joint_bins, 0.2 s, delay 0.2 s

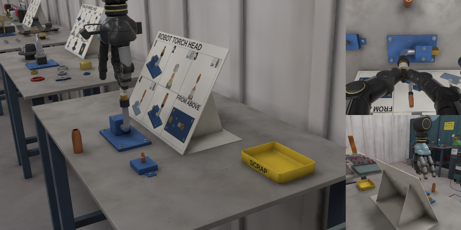R joints 27 26 12 111 -7 44 -95, 632 -178 186, 0 0 -100, 11 99 0, 3, tips 0 -14 175, 30 98 175, 0 13 177, -30 95 176. Torso joints 545. Camera 195 -1247 486, 45 82 -34, 87 -50 -5

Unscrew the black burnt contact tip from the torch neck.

127 128 127 128 129 128 132 10 128 124 129 128 128 128 128 135 130 128 128 128 128
